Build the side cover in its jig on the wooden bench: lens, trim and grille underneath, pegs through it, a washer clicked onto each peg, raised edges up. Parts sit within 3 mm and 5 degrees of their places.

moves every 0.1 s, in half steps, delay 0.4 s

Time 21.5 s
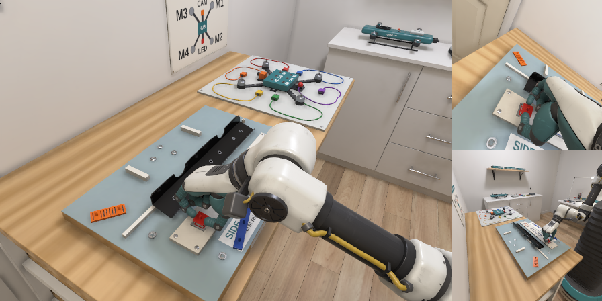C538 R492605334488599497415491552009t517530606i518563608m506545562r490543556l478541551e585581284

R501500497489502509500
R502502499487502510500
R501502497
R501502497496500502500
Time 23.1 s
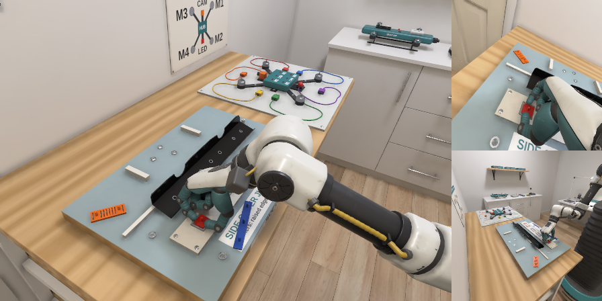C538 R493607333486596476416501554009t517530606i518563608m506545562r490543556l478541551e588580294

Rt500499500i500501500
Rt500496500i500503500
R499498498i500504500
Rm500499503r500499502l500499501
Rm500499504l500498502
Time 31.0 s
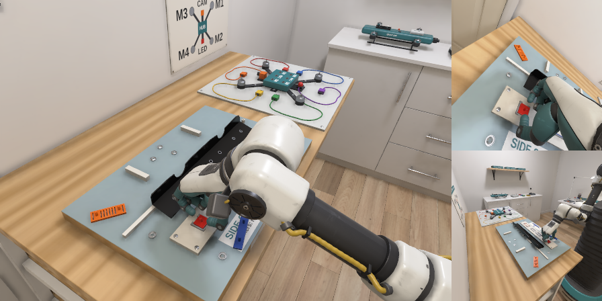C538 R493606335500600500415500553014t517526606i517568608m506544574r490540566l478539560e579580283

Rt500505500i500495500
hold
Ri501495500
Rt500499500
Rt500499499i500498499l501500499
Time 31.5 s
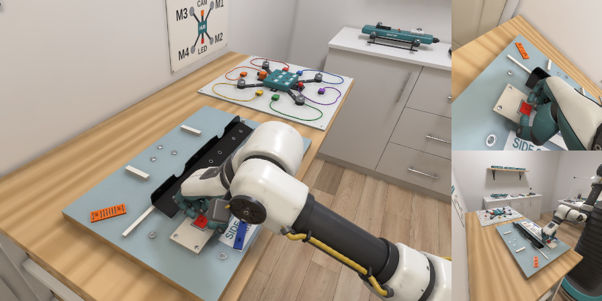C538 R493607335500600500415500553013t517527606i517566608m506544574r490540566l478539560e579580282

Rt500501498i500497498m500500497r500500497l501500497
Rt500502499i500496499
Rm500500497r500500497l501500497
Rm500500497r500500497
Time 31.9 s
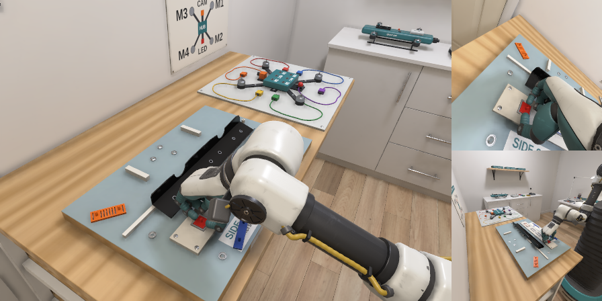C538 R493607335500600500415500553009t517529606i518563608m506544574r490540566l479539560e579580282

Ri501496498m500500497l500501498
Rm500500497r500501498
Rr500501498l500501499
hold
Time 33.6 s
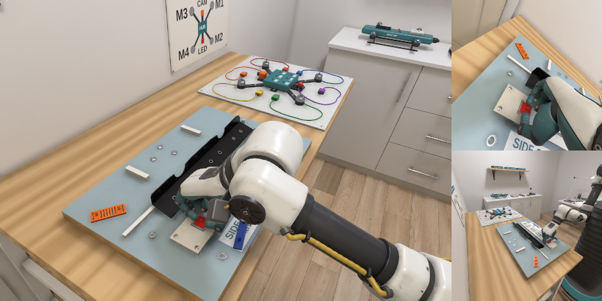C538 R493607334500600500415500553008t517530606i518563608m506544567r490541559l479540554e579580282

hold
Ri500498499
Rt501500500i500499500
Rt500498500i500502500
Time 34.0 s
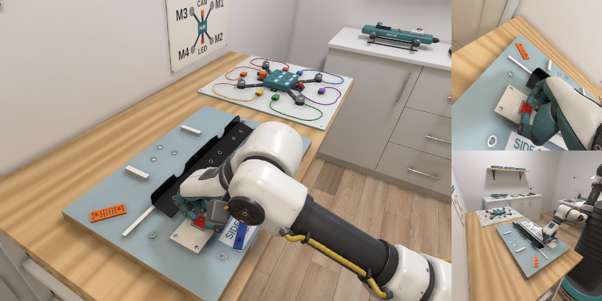C538 R493607334500600500415500553008t517530607i518563608m506544567r490541559l479540554e579580282

Rt500495501i500504500
hold
Rt500497500
Rt500500499i499501500m500500503r500500502l500500502
Rm500500505
Rm500500505
R502494499m500500504r500500502l500500502
R501492497
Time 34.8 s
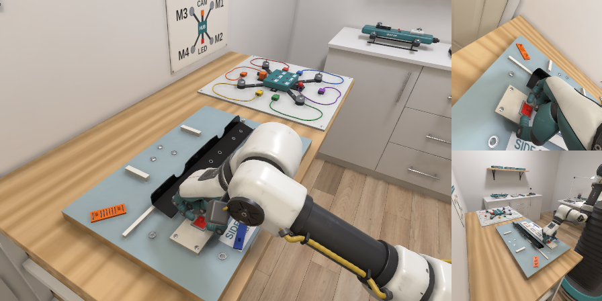C538 R493607334500600500415500553015t517525607i518567608m506544567r490541560l479540554e579580282

R499488498r500500502l500500502
R499484498r500500502
R499476498r500500502
R501478497
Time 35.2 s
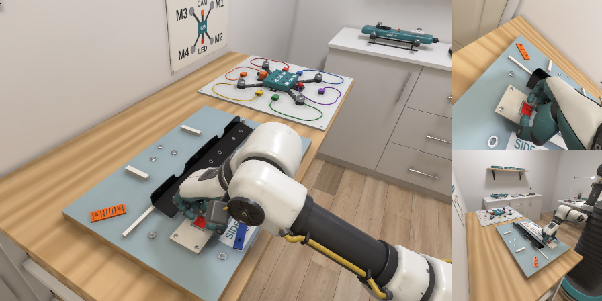C538 R493607334500600500415500553015t517526606i517567608m506543573r490541562l478540557e579580282

Rr500499501l501499501
hold
hold
R512494502500480500500t500490501i499511500
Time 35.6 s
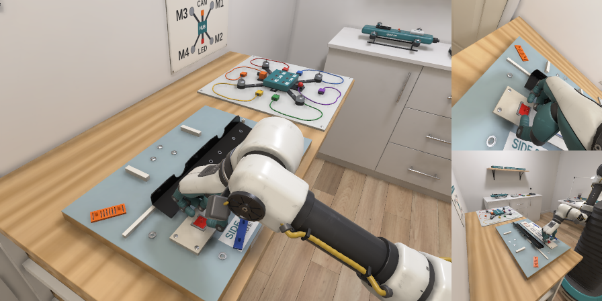C538 R493604334500600500415500553015t517526606i517567608m506543574r490541565l478540558e578580282

R521490504500458500500t499489501i499511499
R528490506500444500500t499492500i499508499
R526494506500438500500
R524496505498438501500
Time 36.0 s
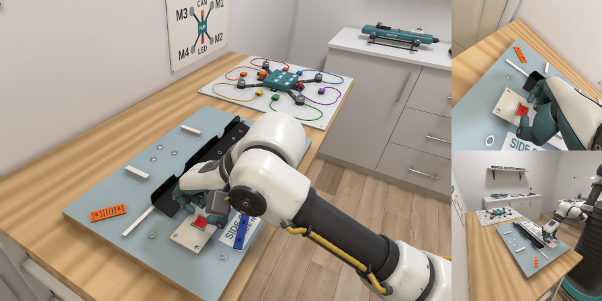C538 R493603334500600500415500552015t517525606i517568608m506543574r490540566l479539559e579580284

R521496504498436501500
R520496502498438501500
R519496503500438500500
R519496503500438500500
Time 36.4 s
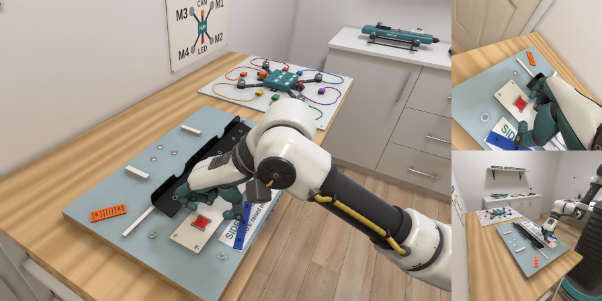C538 R498602336500600500401500516030t516516607i516578607m506544574r490540566l479539559e589578299

R519496503498436501500
R519498505498436501500
R519496505498438501500
R519498503500438500500
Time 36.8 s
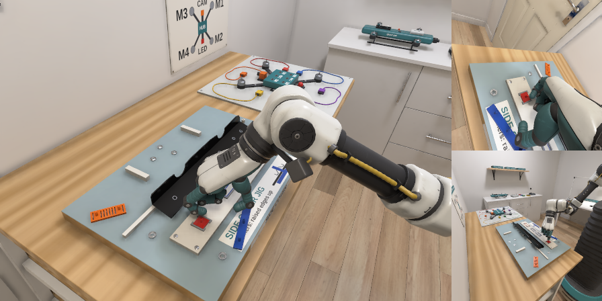C538 R502602337500600500404500474030t516516607i516578607m506544574r490540566l479539559e594572313

R520496502500438500500
R521498504500438500500
R524498505500438500500
R526502505500444500500
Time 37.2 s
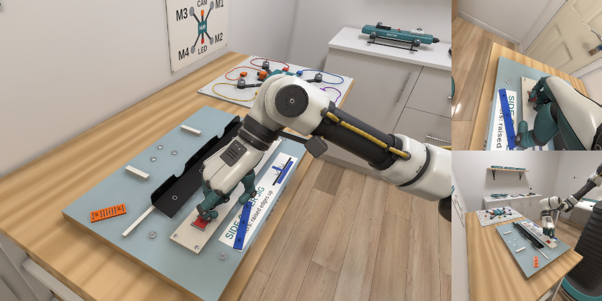C538 R506602338500600500424500435030t516516607i516578607m506544574r490540566l479539559e591567321

R523504504500454500500
R516504502500472500500
R506500500500488500500
hold
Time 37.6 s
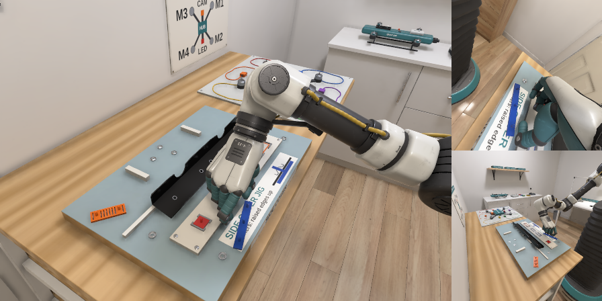C538 R510602339500600500458500409030t516516607i516578607m506544574r490540566l479539559e584565323

hold
hold
R502510499
R502520499
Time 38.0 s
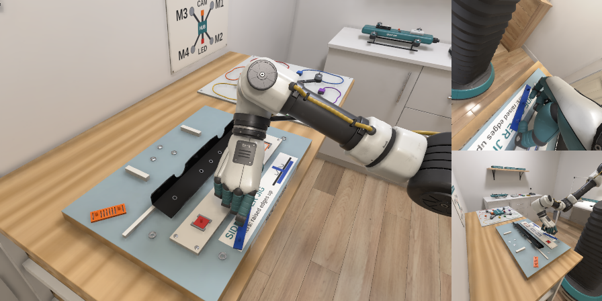C538 R513603340500600500474500403030t516516607i516578607m506544574r490540566l479539559e582565323

R504524498
R501518497
hold
hold
R501500497
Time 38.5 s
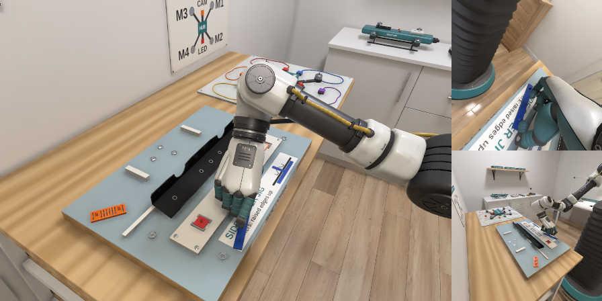C538 R513606340500600500474500403030t516516607i516578607m506544574r490540566l479539559e582565322

hold
hold
R501498497t501505499i501495500
R501496497499502498500
Rt501505500i501495500
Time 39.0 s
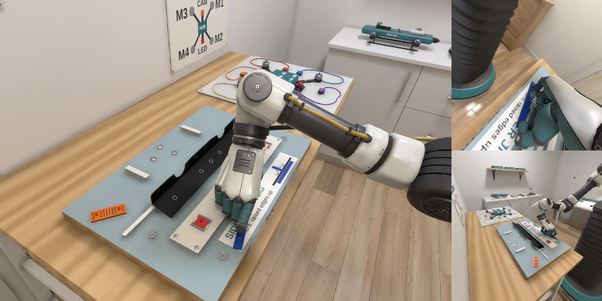C538 R513608340500600500474500403030t516516607i516578607m506544574r490540566l479539559e581566321

Rt500501500i500499500
Rt500503499i500497499m500500498r500501498l500500498
R500494500m500500497r500500497
R499482513501502502500t500504499i500496499m500500497r500500497l501500497
R500468530502508506500m500500497r500500497
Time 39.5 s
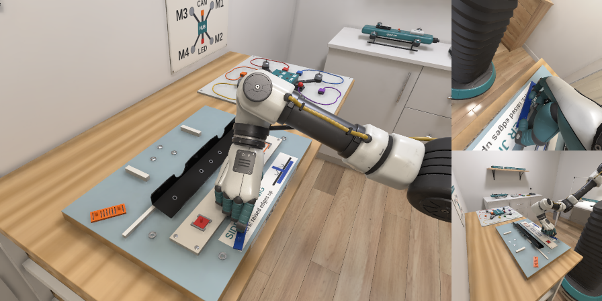C538 R513608340501600500473500404026t516518607i517575608m506544574r490540566l479539559e581566321

R500466558506518508500m500500497r500500497l501501498
R502470579507526512500m500500497r500500497l500500498
R500482591508530514500
R499490591508530514500m500500497r500501498l500501498
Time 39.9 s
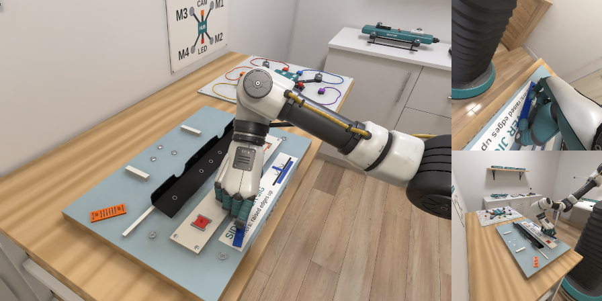C538 R513606343499600500471500404025t516519606i516575608m506544570r490540562l479539556e582564324

R500500574506522510500
R500506552505514507500
R500506526m500501499r499501499l500501499
hold
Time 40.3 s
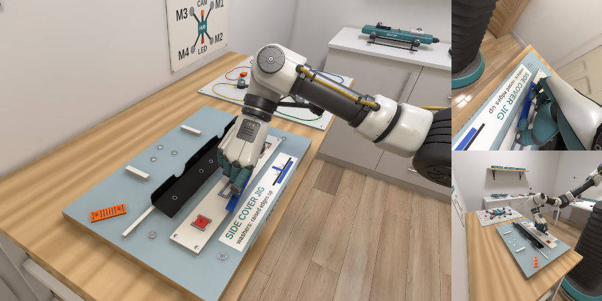C538 R512602360491599506453501412025t516519606i516575608m506544567r491540559l479540554e587557332

hold
hold
hold
R503500497501502502500
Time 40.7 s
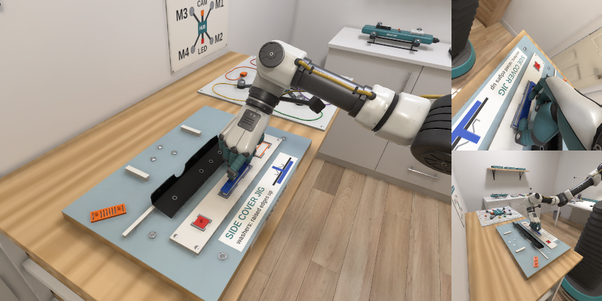C538 R512603368489599508448501415026t516519606i516575608m506545565r490542558l479541552e586555334

R503504497502504504500
R503506497502504504500
R501504497
R500500496
R498498494
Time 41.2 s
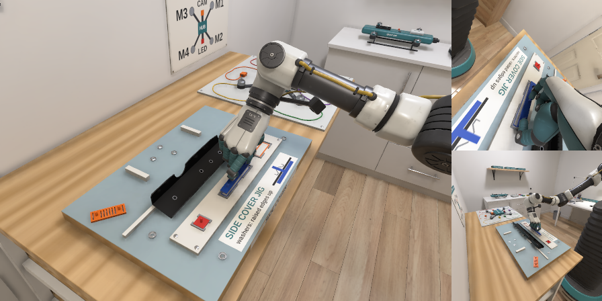C538 R512604368488599509447501415026t516519606i516575608m506545565r490542558l478542552e588556334

R498498496498500501500
R501498497497500503500
R503498497
R506498498497500499500
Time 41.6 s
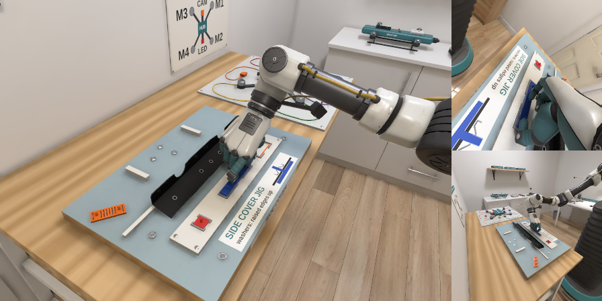C538 R512605367487599509446501416026t516519606i516575608m506545565r490542558l478542552e588556333

R502498499493500488500
R497500499486500477500
R496500500486500476500
R497500499491500482500
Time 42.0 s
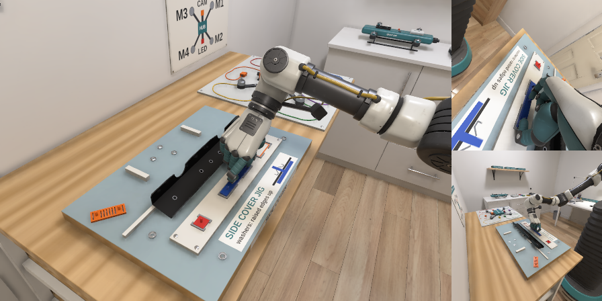C538 R513606367486599507446499416026t516519606i516575608m506545565r490542558l478542552e589556334

hold
R503496497499500498500
hold
hold
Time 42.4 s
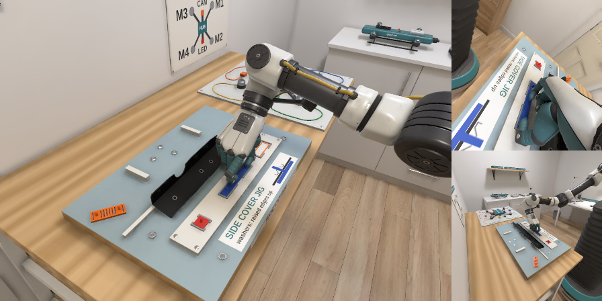C538 R512606367500600499446499416026t516519606i516575608m506545565r490542558l478542552e577554333

hold
Rt500502500i500498499
Rt500501500i500499500
Rt499498500i500502500
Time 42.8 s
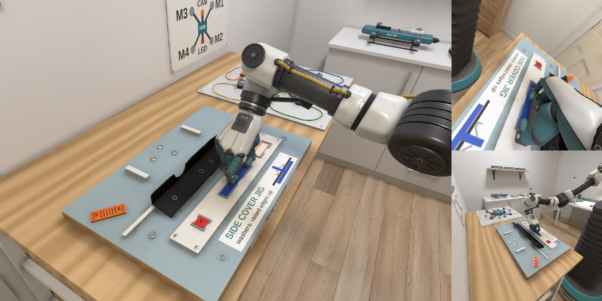C538 R513606367501600498446499416026t516519606i516575608m506545565r490542558l478542552e576554333

Rt500497501i500503500
Rt500498501
Rt500499500
R501496497
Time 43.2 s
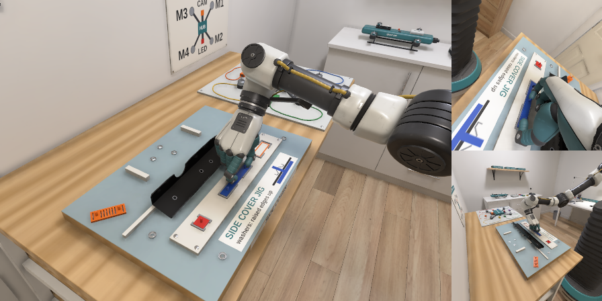C538 R512606367501600498446499416027t516519606i516576608m506545565r490542558l478542552e576554333

Rt500499500
R501492497
R500488496m500500501r500500501l500500501
R501482497m500499503r500500502l500499502
R501476497m500499505r500499504l500498503
R501476497m500500506r500499505l500499502
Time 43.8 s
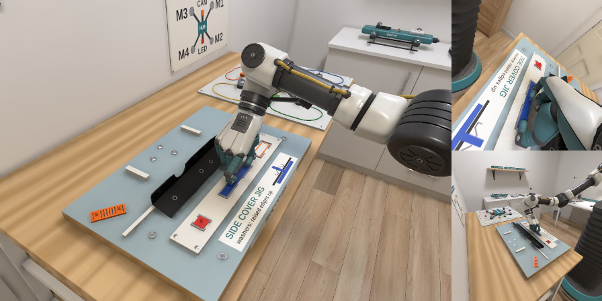C538 R512606367501600498446499416030t516516607i516579608m506545565r490542558l478542552e576554333

Rm500500506r500499505l501498503
Rr500499503l501499503
Rr500500502
Rm500500501l500500502
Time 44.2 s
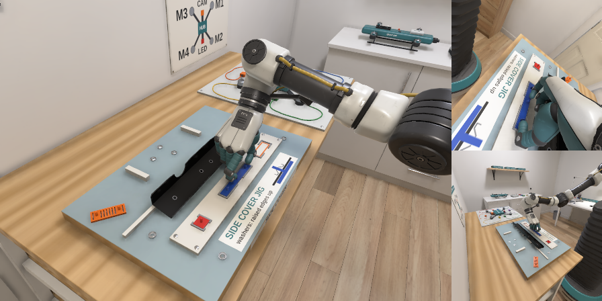C538 R512603367501600498446499416030t516516607i516579608m506544569r490541561l478540555e577553333

R498492496t501505499i500494500r500500501
R483478490500512500500i501490500
R462466481500526500500t501505500i501495500
R444468473500544500500i500496500
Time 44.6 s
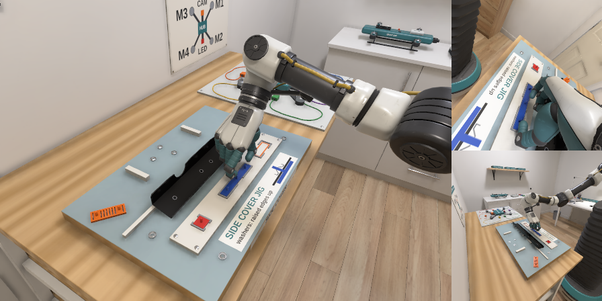C538 R512602367501600498446499416030t516516607i516579608m506544574r490540565l479539558e577553334

R433478469500556500500t500502500i500498500
R431486468499564498500
R436488470499564498500t500502500
R441490472500566500500t501504499i501494498m500500499r500501499
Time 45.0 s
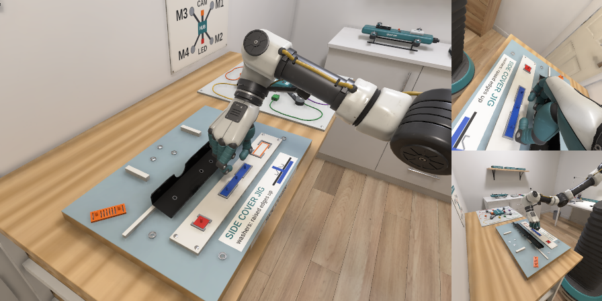C538 R506598365501600498433499426021t517522607i517571608m506544574r490540566l478539559e578555333

R444490473500566500500t500502500i500499500m500500501r500501500
R444492473500566500500t501506498i501495498m500500499r500500499l501501499
R444492473500566500500t500500501i499503501m500500501r500500501l501500500
R446496473500566500500
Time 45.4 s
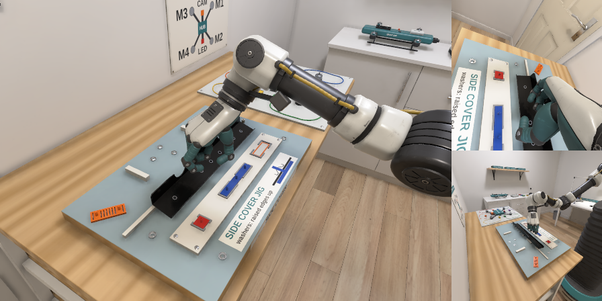C538 R493596359501600497408500462016t517525606i517567607m506544574r490540566l478539559e576561326

R446496474502566499500t500497501l500500501
R446500474502564499500i500501500
R446500474500566500500
R446502474500566500500
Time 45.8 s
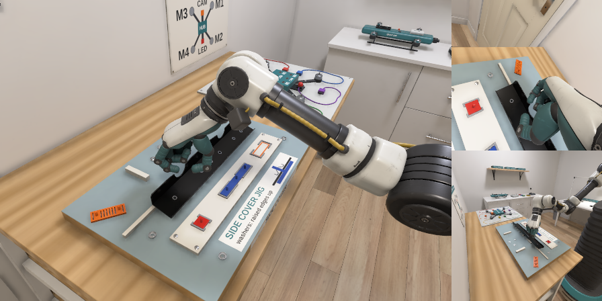C538 R481595354500600496400500506014t517527606i517568607m506543574r490540566l479539559e569567313

R444504473500566500500
R441504472502564499500
R438506471502564499500
R433510469500566500500
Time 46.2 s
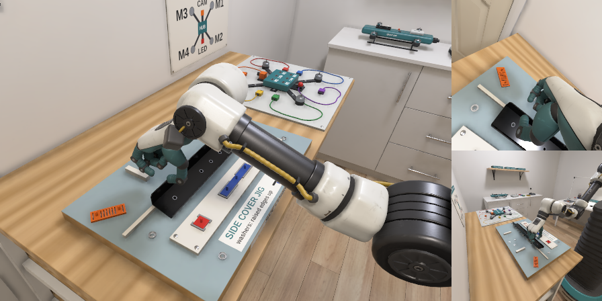C538 R470596349498600496413500549016t517525606i517569607m506544575r490541566l479539560e557569298

R431514468500562500500
R444526473502548499500
R462536481502530499500
R483532490
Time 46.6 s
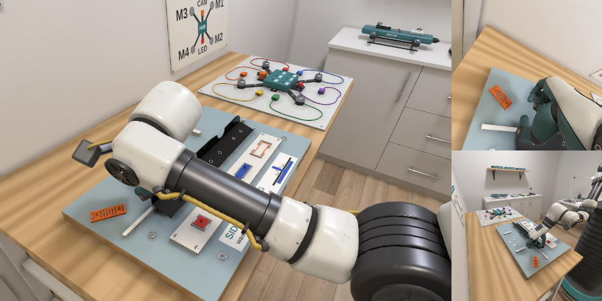C538 R458598344497600497443501582016t517525606i517569607m506544575r490541566l479539560e543563287

R494512496501504502500
hold
hold
hold
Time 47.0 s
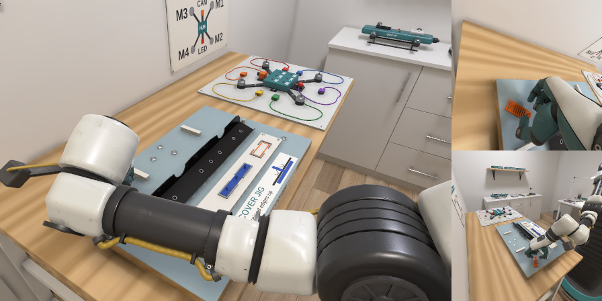C538 R449604340497600498464501593016t517525606i517569607m506544575r490541566l479539560e533554285

hold
R501508497
R501520497
R504522498500502500500
R502516499
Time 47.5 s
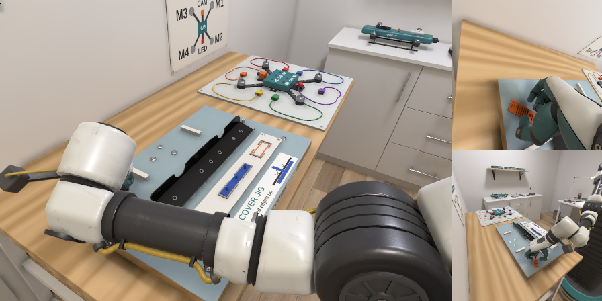C538 R449605340496600498464500593016t517525606i517569607m506544575r490541566l479539560e533554285

hold
R501500497
hold
hold
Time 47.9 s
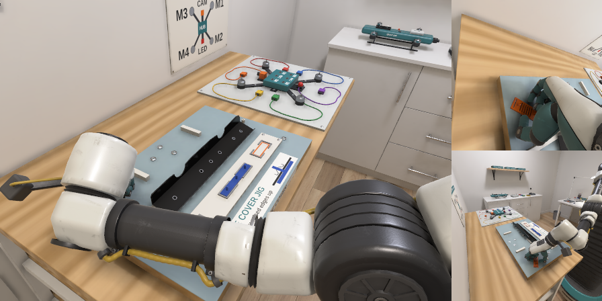C538 R449609340496600498465500594016t517525606i517569607m506544575r490541566l479539560e533554285

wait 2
Rt500505500i500495500
hold
Ri500495500
Rt500501500i500495500
Rt500499499i500498499m500500499r500500499
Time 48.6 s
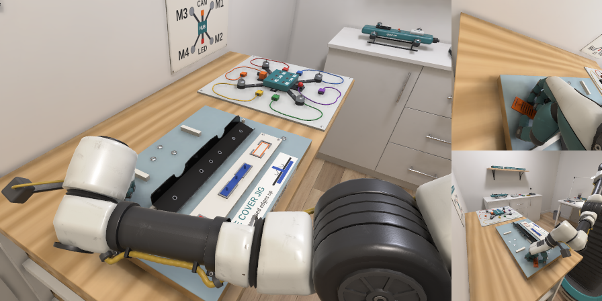C538 R449609340496600498465500594014t517526607i517567607m506544575r490541566l479539560e533553285

R502492499t500502498i500497498m500500497r500500497l500500498
R504470500500498500500
R513446505502496499500t501505499i501496499m500500497r500500497l501500497
R540438523503492501500i501495498m500500497r500500497
R568446539503486501500t500504498i501494498m500500497r500500497l501501498
